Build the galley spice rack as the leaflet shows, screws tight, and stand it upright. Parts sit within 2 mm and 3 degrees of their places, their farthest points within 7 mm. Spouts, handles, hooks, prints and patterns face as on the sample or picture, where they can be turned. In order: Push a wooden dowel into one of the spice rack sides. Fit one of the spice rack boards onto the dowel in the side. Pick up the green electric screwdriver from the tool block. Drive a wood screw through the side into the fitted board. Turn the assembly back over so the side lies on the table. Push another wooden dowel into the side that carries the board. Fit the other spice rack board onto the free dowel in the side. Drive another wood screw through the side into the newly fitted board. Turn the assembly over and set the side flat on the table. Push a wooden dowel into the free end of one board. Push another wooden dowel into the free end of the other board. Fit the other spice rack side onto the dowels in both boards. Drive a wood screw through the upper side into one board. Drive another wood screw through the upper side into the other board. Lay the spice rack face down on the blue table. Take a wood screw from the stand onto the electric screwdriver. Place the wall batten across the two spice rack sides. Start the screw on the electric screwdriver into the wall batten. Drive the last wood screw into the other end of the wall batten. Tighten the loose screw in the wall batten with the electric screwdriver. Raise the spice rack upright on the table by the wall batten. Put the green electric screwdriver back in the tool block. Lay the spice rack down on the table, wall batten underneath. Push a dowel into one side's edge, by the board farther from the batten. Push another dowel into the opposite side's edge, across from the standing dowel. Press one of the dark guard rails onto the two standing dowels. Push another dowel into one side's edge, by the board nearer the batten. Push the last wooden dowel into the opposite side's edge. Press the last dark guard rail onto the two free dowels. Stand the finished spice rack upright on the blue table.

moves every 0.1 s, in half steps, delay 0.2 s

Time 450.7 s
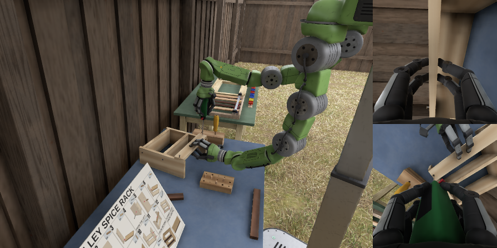C525 R530629566496600502412497452018t520484644i518518645m482518645r482482645e607573549 L517667536412500547501600500008t518509645i518485646m482485646r482509645e607613463

R506546502
hold
R508546501
R508546501
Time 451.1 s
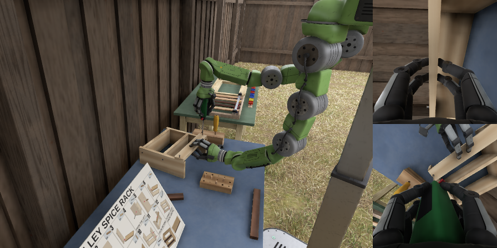C525 R530630566496600502413497452018t520484644i518518645m482518645r482482645e607573549 L517667536412500547501600500008t518509645i518485646m482485646r482509645e606613463

R508546501
R508546501
R508546501
R508548501
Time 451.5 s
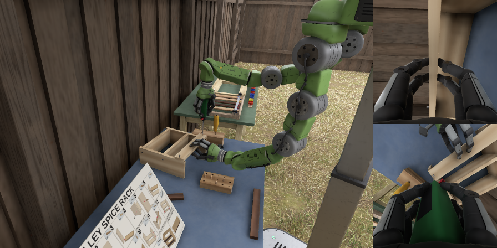C525 R530630566496600502413497451018t520484644i518518645m482518645r482482645e607573549 L517667536412500547501600500008t518509645i518485646m482485646r482509645e606614463

hold
hold
hold
R506546502
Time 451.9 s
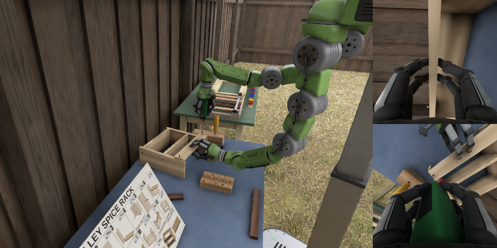C525 R530630566496600502413497451018t520484644i518518645m482518645r482482645e607574549 L517667536412500547501600500008t518509645i518485646m482485646r482509645e606614463

hold
R508546501
R508546501
R508546501
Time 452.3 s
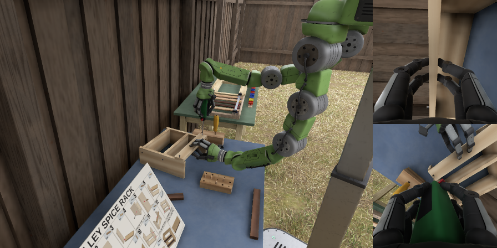C525 R530631566496600502413498451018t520484644i518518645m482518645r482482645e607573549 L517667536412500547501600500008t518509645i518485646m482485646r482509645e606614463

R508546501
R508546501
R508548501
hold
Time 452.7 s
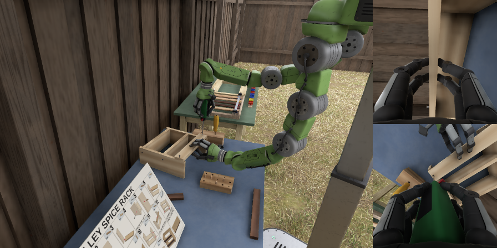C525 R530631566496600502413497451018t520484644i518518645m482518645r482482645e607574549 L517667536412500547501600500008t518509645i518485646m482485646r482509645e607614463

hold
hold
R508546501
R508546501
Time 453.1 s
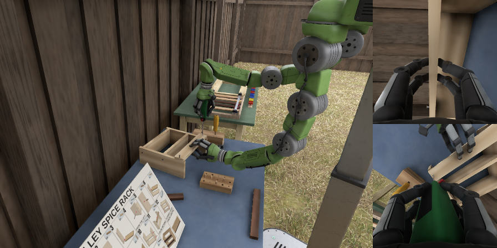C525 R530631566496600502413497451018t520484644i518518645m482518645r482482645e607574549 L517667536412500547501600500008t518509645i518485646m482485646r482509645e606614463

R508546501
R508546501
R508546501
R508548501
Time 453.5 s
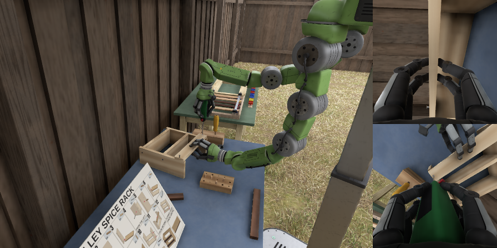C525 R530632566496600502413497451018t520484644i518518645m482518645r482482645e607574549 L517667536412500547501600500008t518509645i518485646m482485646r482509645e606614463

hold
hold
Lt500469478r501461470
hold
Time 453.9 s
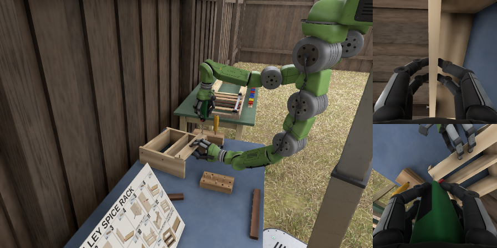C525 R530632566496600502413497451018t520484644i518518645m482518645r482482645e607574549 L517667536412500547501600500008t518509645i518485646m482485646r482509645e606614463

R508548501
hold
hold
hold
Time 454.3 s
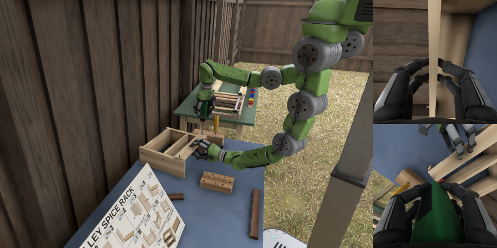C525 R530632566496600502413497451018t520484644i518518645m482518645r482482645e607574549 L517667536412500547501600500008t518509645i518485646m482485646r482509645e606614463

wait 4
R508536499
R508524499
R508510501
R506494502
R504478500
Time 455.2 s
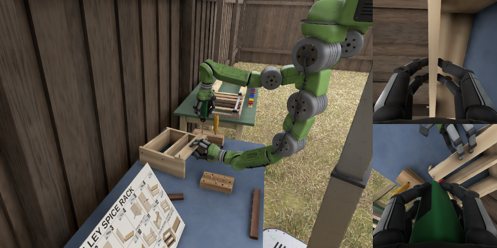C525 R530632566497600502413498451018t520484644i518518645m482518645r482482645e607574549 L517667536412500547500600500008t518509645i518485646m482485646r482509645e607614463

R502466500
R502472498
hold
R502498500
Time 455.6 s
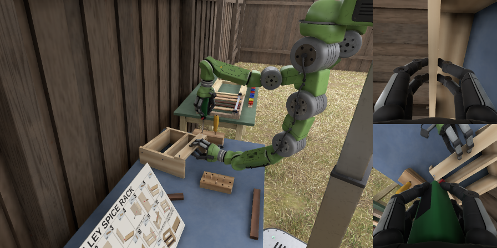C525 R531629566497600501412498452018t520484645i518518645m482518646r482482645e608574549 L517667536412500547500600500008t518508645i518485646m482485646r482508644e607614462

hold
R502494500
R500480500
R500466498
R492452495500500502500
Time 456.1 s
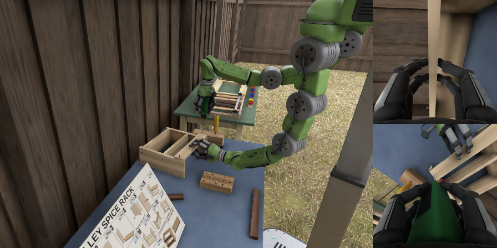C525 R531627566497600501412498452018t520484645i518518645m482518646r482482645e608574549 L517667536412500547500600500008t518508645i518485646m482485646r482508644e607614462

R483444491500498506500
R479444490503498508500
R481450489502498506500
R485462491500498504500
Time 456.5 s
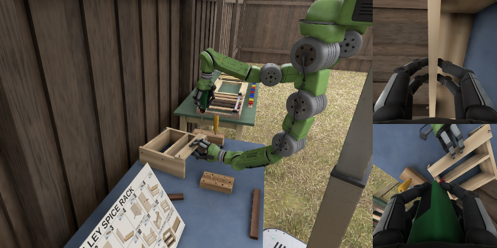C525 R529617565494600502413496452018t520484645i518518645m482518646r482482645e606570548 L517667536412500547500600500008t518508645i518485646m482485646r482508644e607614462

R490472495500498504500
R496484496
hold
hold
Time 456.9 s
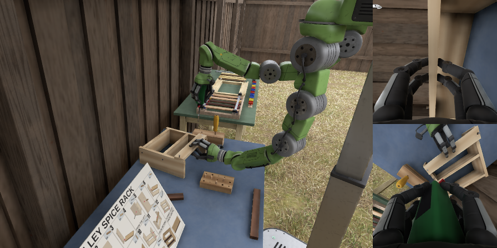C525 R525610563491600503413493450018t520484645i518518645m482518646r482482645e605566548 L517667536412500547500600500008t518508645i518485646m482485646r482508644e607614462

hold
L504512498
L506512500 B500501500
L510512503 B501503500
L512512505 B501506500
L517512509 B502508500
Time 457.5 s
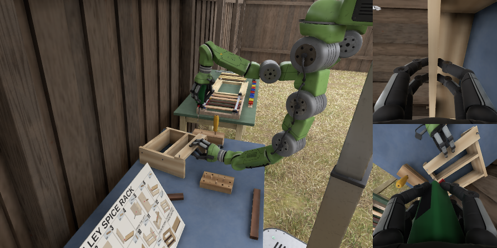C525 R525609563491600503413493450018t520484645i518518645m482518646r482482645e604566547 L517667536412500547500600500008t518508645i518485646m482485646r482508644e607614462

L519510511 B502509500
L521510512 B502510500
L523512514 B502512500
L525510516 B502513500
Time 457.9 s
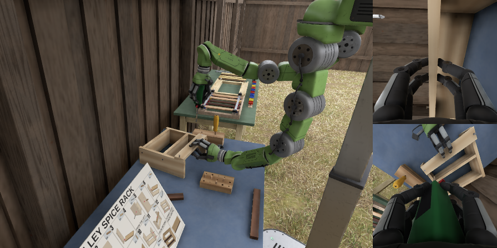C525 R522610561491600503413493450018t520484645i518518645m482518646r482482645e602566546 L517667536412500547500600500008t518508645i518485646m482485646r482508644e604614461

L527510518t500469479m501547467r501461471 B503514501
L530510520 B503515501
L532512520 B503516500
L532510520 B503516500
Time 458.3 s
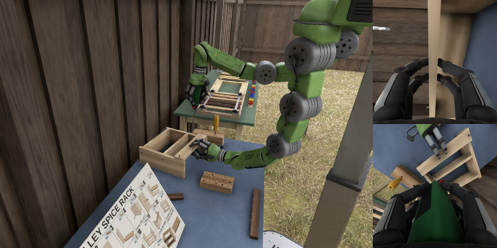C525 R518610557491600503414493450018t520484645i518518645m482518646r482482645e598566542 L517667536412500547501600500008t518508645i518485646m482485646r482508644e600613458

L532510522 B503516501
L532512522 B503516501
L532510522 B503516500
L532510520 B504516500
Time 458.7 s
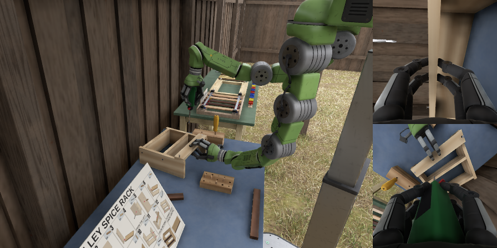C525 R512610552491600503414493450018t520484645i518518645m482518646r482482645e592566538 L517667536411500546500600500008t518508645i518485646m482485646r482508644e595613456

L530510520 B503515500
L527510518 B503514500
L527510518 B503513501
L525510516 B503512501
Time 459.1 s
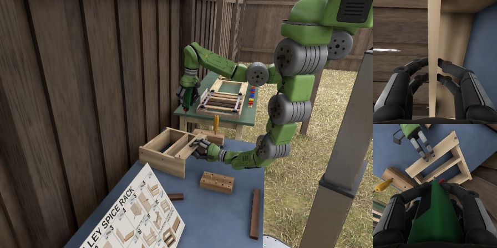C525 R507610548491600503414493450018t520484645i518518645m482518646r482482645e587566533 L517667536411500546501600500008t518508645i518485646m482485646r482508644e589613454

L523510514 B502511500
L519510513 B501509500
L517510509498502498500 B501507500
L515510507 B501505500
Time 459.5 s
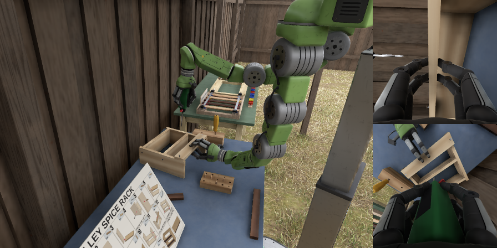C525 R503610545491600503414493450018t520484645i518518645m482518646r482482645e582566530 L517667536411500546501600500008t518508645i518485646m482485646r482508644e585613453

L512510505 B501504500
hold
hold
hold
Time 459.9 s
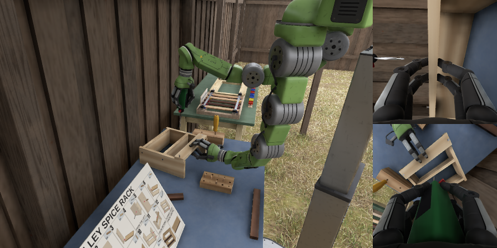C525 R501610543491600503414493450018t520484645i518518645m482518646r482482645e581566528 L517667536412500547500600500008t518508645i518485647m482485646r482508644e583613453

R503496484500492500500 L502498502500500500500
R501498464500482498500
R500502444500472496500
R500506428500464496500
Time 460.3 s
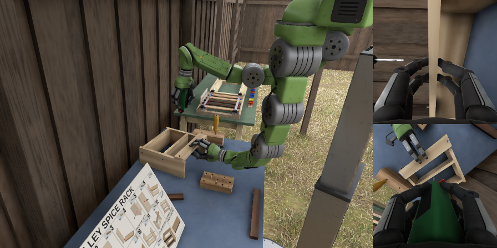C525 R501610541491600502416494447018t520484645i518518645m482518646r482482645e580566528 L517667536411500546500600500007t518509645i518485646m482485646r482509645e583613453

R503508411502458496500
R505512403502454496500
R505514407500454496500
R504518417500456496500
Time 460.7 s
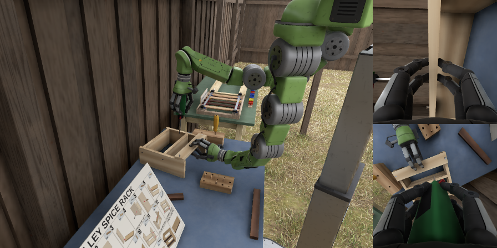C525 R501611528494600501430496429018t520484645i518518645m482518646r482482645e580566521 L517667537411500546500600500008t518509645i518485646m482485646r482509645e583613453

R505520437500462498500
R505524458498470500500
R504524478498482500500
R504520494500492500500
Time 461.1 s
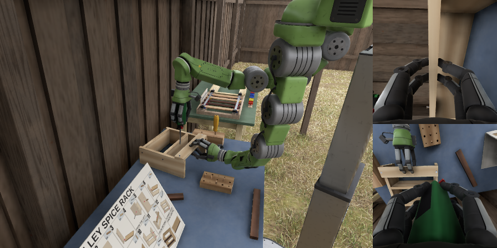C525 R501616509497600500458498409018t520484645i518518645m482518646r482482645e579566513 L517667536411500547500600500008t518509645i518485646m482485646r482509645e583613453

R504512500
hold
hold
hold
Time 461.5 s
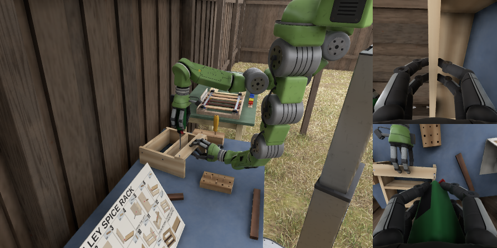C525 R501621508497600499464498407018t520484645i518518645m482518646r482482645e580568512 L517667536411500547500600500008t518509645i518485646m482485646r482509645e583613453

hold
hold
R504494500
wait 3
L504504500
L504508500
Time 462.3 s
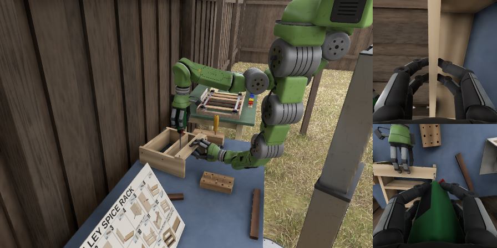C525 R501620508497600499464498407018t520484645i518518645m482518646r482482645e580568512 L517667536412500547500600500008t518509645i518485646m482485646r482509645e583613453

L504510500
hold
hold
hold
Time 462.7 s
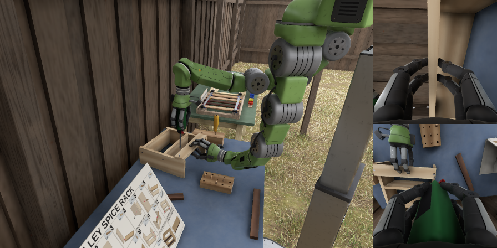C525 R501620507497600499464498407018t520484645i518518645m482518646r482482645e580568512 L517667536411499546499600501008t518508645i518485647m482485646r482508644e583613454

R502510502
R502520502
R502524502
R500516502
R502508502
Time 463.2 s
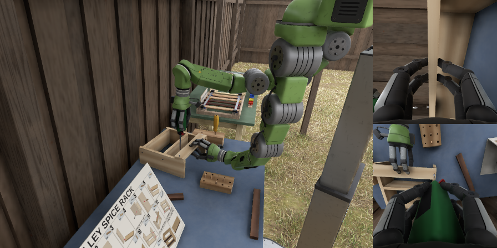C525 R501622507497600499464498407018t520484645i518518645m482518646r482482645e580569512 L517667537411499546499600501008t518508645i518485647m482485646r482508644e583613454

R502500502
hold
hold
R500504502500498500500
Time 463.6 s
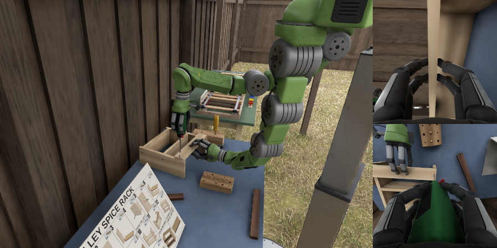C525 R501626508497600499464498407018t520484645i518518645m482518646r482482645e580570512 L517667537411499546499600501008t518508645i518485647m482485646r482508644e583613454

R500512502
R502514502
R502510502
R502506502
R502504500
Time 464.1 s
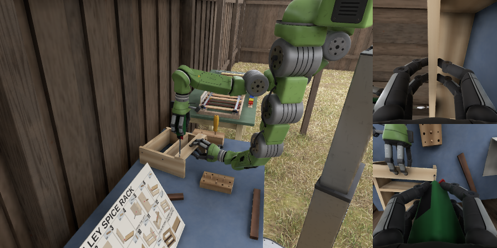C525 R501628508497600499464498407018t520484645i518518645m482518646r482482645e580570512 L517667537411499546499600501008t518508645i518485647m482485646r482508644e583613454

R504504500
R504506502
R504508502
Lm500547466r500462472
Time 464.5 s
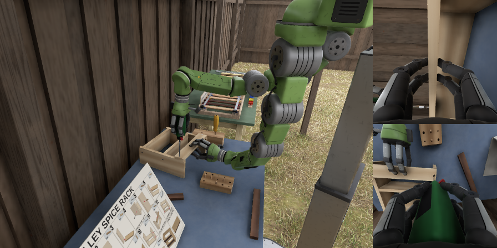C525 R501629508496600499464498407018t520484645i518518645m482518646r482482645e580571512 L517667537411499546499600501008t518508645i518485647m482485646r482508644e583613454

R504510502
R504508502
R504510502
hold
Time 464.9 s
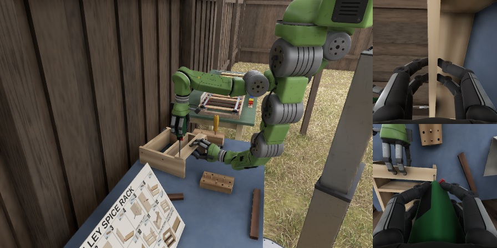C525 R500629508496600499465498406018t520484645i518518645m482518646r482482645e580571512 L517667537411499546499600501008t518508645i518485647m482485646r482508644e583613455

R504512502
R504514502
hold
hold
hold
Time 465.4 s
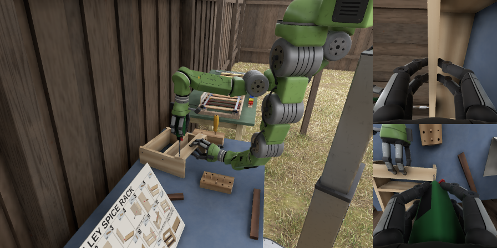C525 R500629508496600499465498406018t520484645i518518645m482518646r482482645e579571512 L517667537411499546499600500008t518508645i518485647m482485646r482508644e583612455

R506522502
R506530502
R506536504
R506540504
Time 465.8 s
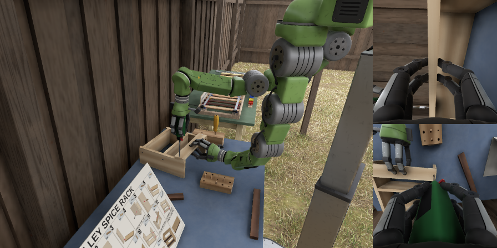C525 R500630508496600499465498406018t520484645i518518645m482518646r482482645e579571512 L517667537411499546499600500008t518508645i518485647m482485646r482508644e583612455

R506542504
R506544504
hold
R508544503
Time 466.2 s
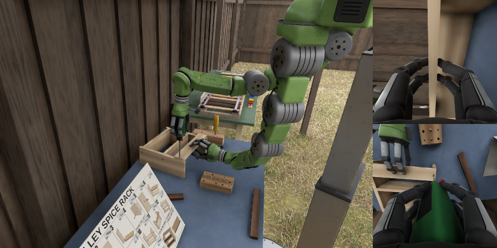C525 R500630507496600499465498406018t520484644i518518645m482518645r482482645e579570512 L517667536411499546499600500008t518508645i518485647m482485646r482509645e583612455

R508544503
R508544503
R508544503
R508546503
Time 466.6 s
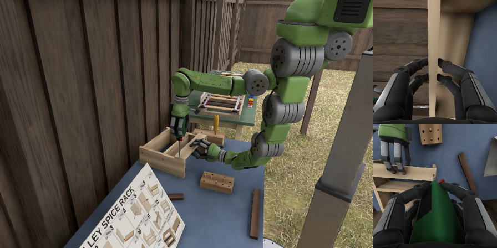C525 R500630507496600499465498406018t520484644i518518645m482518645r482482645e578570512 L517667536411499546499600500008t518508645i518485647m482485646r482509645e583612455

hold
hold
hold
R508544503
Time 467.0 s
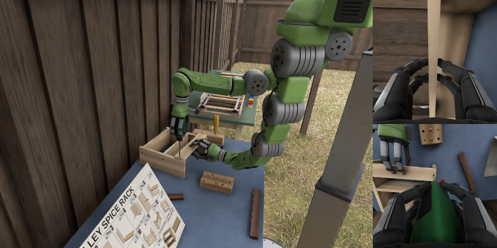C525 R500631507496600499465498406018t520484644i518518645m482518645r482482645e578570512 L517667536411499546499600500008t518508645i518485647m482485646r482509645e583612455

R508546503
hold
hold
hold
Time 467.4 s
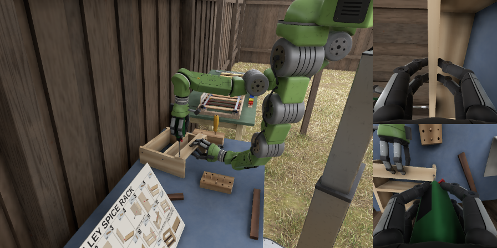C525 R500631507496600499465498406018t520484644i518518645m482518645r482482645e578570512 L517667536411499546499600500008t518508645i518485647m482485646r482509645e583612455

R508544503
R508546503
hold
hold
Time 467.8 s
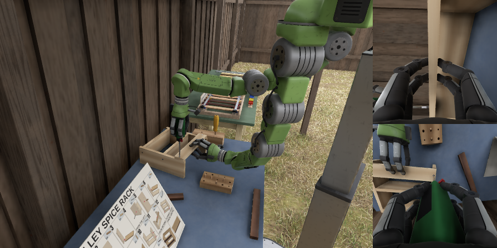C525 R500631507496600500466498406018t520484644i518518645m482518645r482482645e578570512 L517667537411499546499600500008t518508645i518485647m482485646r482509645e583612455

hold
hold
R508544505
R508546505
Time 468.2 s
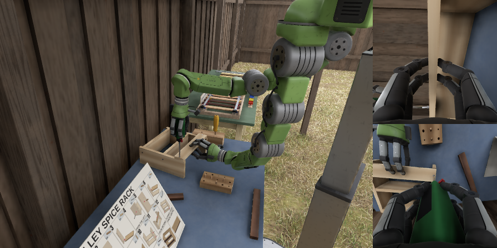C525 R500632507496600500466498406018t520484644i518518645m482518645r482482645e578570512 L517667537411499546499600500008t518508645i518485647m482485646r482509645e583612455

hold
hold
R508544503
R508544503
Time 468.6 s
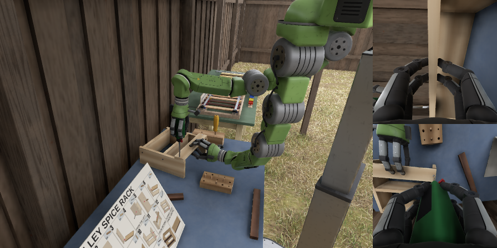C525 R500632507496600499466498406018t520484644i518518645m482518645r482482645e578570512 L517667537411499547499600500008t518508645i518485647m482485646r482509645e583612455

hold
hold
hold
hold
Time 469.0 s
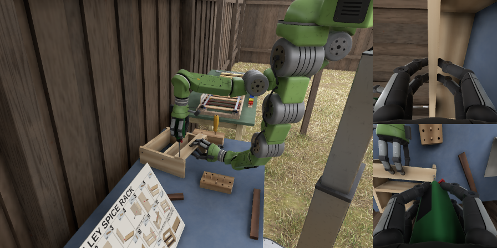C525 R500632507496600499466498406018t520484644i518518645m482518645r482482645e578570512 L517667537411499547499600500008t518508645i518485647m482485646r482509645e583612455

hold
R508532503
R508520503
R508506503
R506492504 Lt500470480m500547465
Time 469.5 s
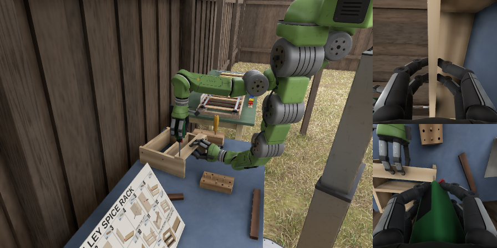C525 R500632507496600499466498406018t520484644i518518645m482518645r482482645e579570512 L517667537412499547499600500008t518508645i518485647m482485646r482508644e583613455

R506476502
R504464502
R504472502
R502488502
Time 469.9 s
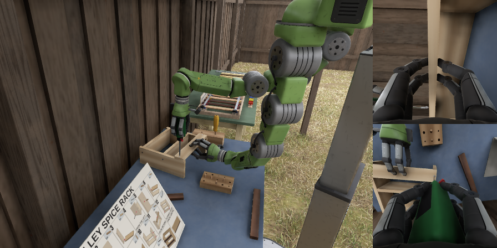C525 R501629508497600499465498406018t520484645i518518645m482518646r482482645e580571512 L517667537412499547499600501008t518508645i518485647m482485646r482508644e583613454

hold
hold
hold
hold
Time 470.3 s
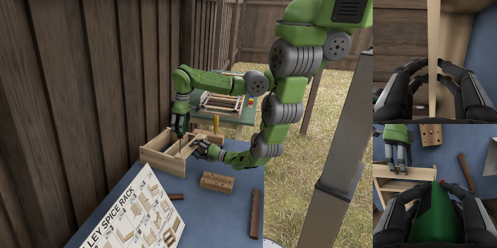C525 R501627508497600499464498407018t520484645i518518645m482518646r482482645e580570512 L517667537412499547499600500008t518508645i518485647m482485646r482508644e583613454

hold
hold
R500498502
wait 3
R504480502500504500500
R506458506502508502500
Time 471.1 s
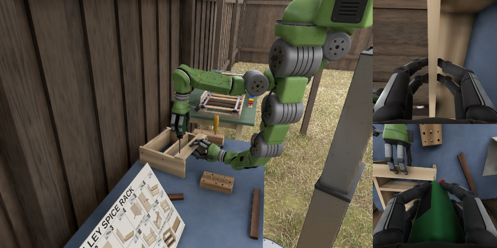C525 R500627508497600499464498407018t520484645i518518645m482518646r482482645e579570512 L517667537412499547499600501008t518508645i518485647m482485646r482508644e583613454

R518446523505514508500
R531446544507520510500 L502506498
R545452569507526512500 L500496500496500494500
R555456590507526513500 L498482502493500490500
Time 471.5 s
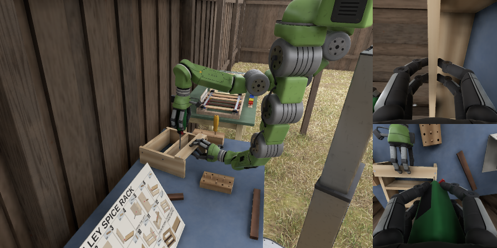C525 R502620510494600501459499409018t520484645i518518645m482518646r482482645e581571513 L517667537412499547499600501008t518508645i518485647m482485646r482508644e583613454

R564466599509526513500 L496464502493500485500
R568470603509526513500 L494448504493500483500
R572474603509526513500 L500438502490500479500
R572476603509524513500 L506432498488500475500i500545468m500545467r500460471
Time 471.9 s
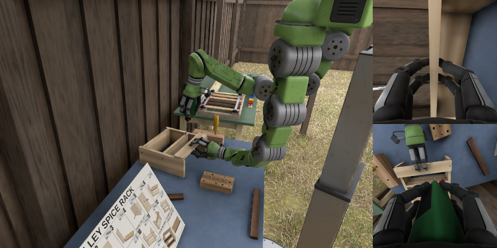C525 R512612527485599508443498418018t520484645i518518645m482518646r482482645e593578518 L516664537412507547506600496008t518509645i518486646m482486646r482510645e584613447

R574476603509524511500 L512428495486500471500
R574478603507524510500 L516428495486500471500
R574476603507526510500 L518430495486500469500
R574476603507524508500 L519436492484500469500
